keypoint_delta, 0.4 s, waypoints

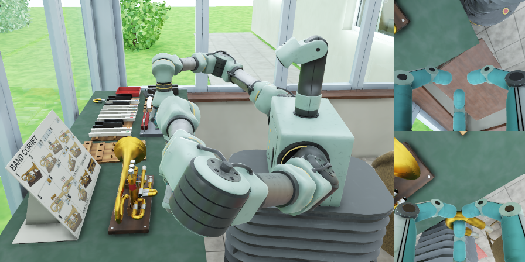R -119 541 1189, 0 100 1, 88 0 48, 13, tips 0 -14 132, 12 6 132, -14 8 132. L -39 518 671, 0 100 0, 100 0 6, 26, tips 0 21 133, 18 -10 133, -18 -10 133. Base. Camera 735, 0 43 90, 100 0 0

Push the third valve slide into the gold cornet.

R488510479503500502485500462t500503498i497499498m506496496 L500500499496501500505501501t500500500i500500500m500501500
